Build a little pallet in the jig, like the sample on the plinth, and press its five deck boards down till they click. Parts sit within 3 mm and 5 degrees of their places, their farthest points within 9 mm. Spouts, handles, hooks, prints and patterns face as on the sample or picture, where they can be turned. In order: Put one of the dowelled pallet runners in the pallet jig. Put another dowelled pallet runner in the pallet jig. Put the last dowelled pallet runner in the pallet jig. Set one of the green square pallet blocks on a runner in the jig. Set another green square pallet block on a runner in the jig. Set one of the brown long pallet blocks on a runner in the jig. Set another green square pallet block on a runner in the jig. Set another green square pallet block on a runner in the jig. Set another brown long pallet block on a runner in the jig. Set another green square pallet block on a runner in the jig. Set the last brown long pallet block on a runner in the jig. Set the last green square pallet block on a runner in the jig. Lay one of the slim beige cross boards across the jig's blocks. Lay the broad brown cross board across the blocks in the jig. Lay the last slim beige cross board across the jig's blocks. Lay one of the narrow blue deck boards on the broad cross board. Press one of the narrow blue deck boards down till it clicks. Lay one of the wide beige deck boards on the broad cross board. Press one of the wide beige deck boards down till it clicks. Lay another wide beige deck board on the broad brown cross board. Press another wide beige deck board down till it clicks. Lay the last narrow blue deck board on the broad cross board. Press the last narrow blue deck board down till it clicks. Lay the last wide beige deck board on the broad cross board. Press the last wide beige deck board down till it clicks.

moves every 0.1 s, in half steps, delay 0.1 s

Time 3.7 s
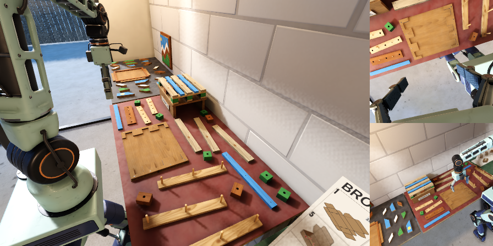C536 R427581418498600491536492407138e430486341

hold
Re511500500
R507504494500500500460
R527516483500500500460
R545530472502502501460
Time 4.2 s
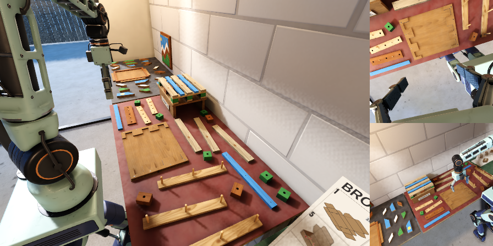C536 R428581418498600491536492407137e431486340

R567542462503502499460
R579550454503502499460
R583552449503502499460
R581552448503502499469
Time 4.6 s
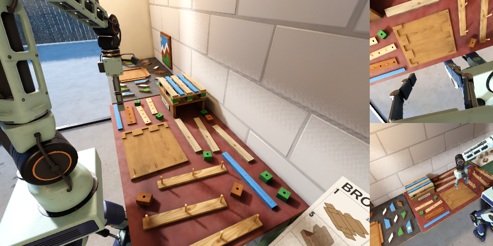C536 R441590410498600492535493407089e430485336

R581552448503502497500
R581552450503502497500
R581552450
R583554449503502499500e534504502
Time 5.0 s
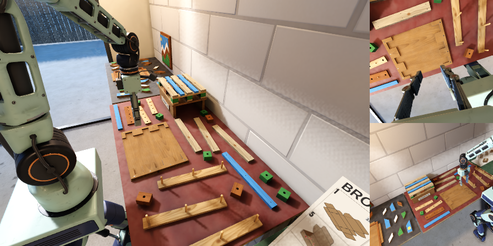C536 R459601399498600495534496406058e432485333

R583552449e539506500
R583550449503502497500e542508503
R581552450
R581552450502502496500
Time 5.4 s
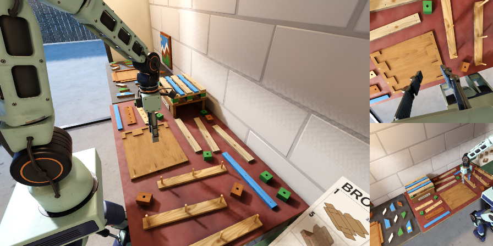C536 R477613387498600497533497406058e440487334

R583552451502504496500
R583552451503504497500
R583552451
R576548455503502499500
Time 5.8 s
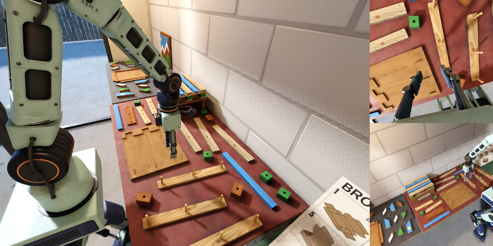C536 R494625376499600499531499405058e453490335

R559538465
R542524475
R520510489
R505502498
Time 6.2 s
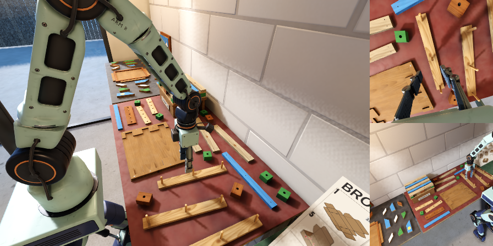C536 R508633368499600500530500405058e465495334

hold
R500500500501500498500
hold
hold
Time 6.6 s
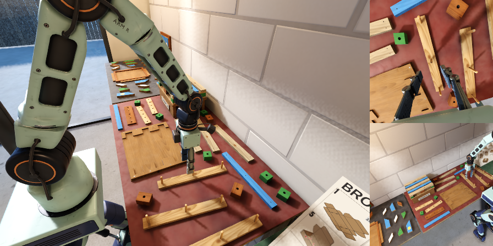C536 R509633368500600500530500405058e465495334

R510512502
R524526504
R537540505
R538548503
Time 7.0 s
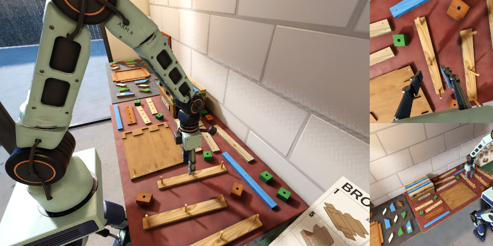C536 R511636368500600500530500405058e468497335

R530554502
R519550502
R508536501
R503522499
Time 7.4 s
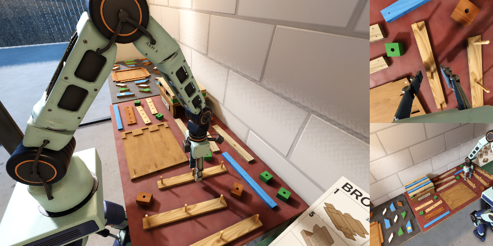C536 R517647369499600500530500405058e479504339

R498512499
hold
R500500500
R500498500500500500460
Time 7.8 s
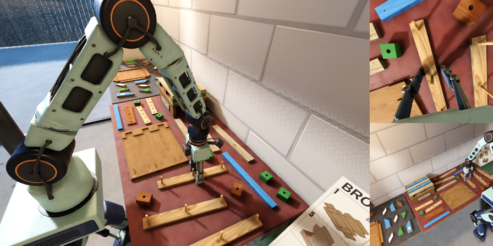C536 R518650369500600500530500405058e480506340

R500500500500500500460
R500500500500500500460
R500500500500500500460
R500500500500500500464
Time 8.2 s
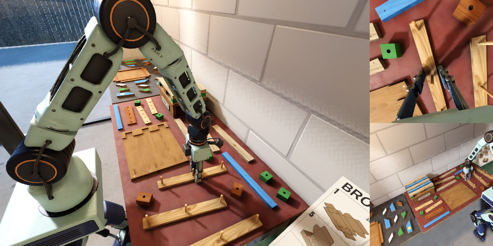C536 R518650369500600500530500405036e480506340

hold
R500496500
R497480503500504500500
R491462507500508500500
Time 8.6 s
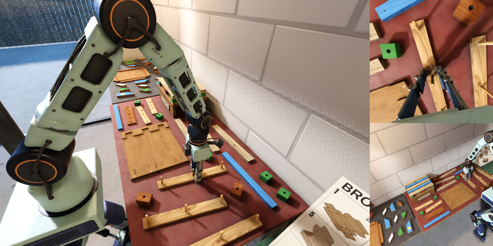C536 R518650369500600500530500405035e480506340

R477460518497520501500
R466468529497530503500
R459478534497536503500
R457484534498538504500
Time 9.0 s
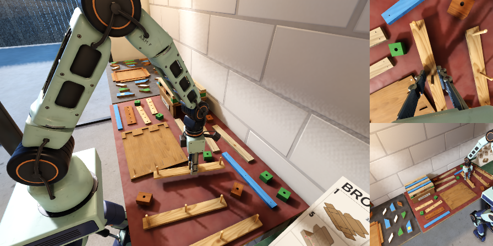C536 R513643372499600499516499401035e473501341

R454490535499538502500
R456494535497536501500
R454496536497536503500
R454496536497536503500
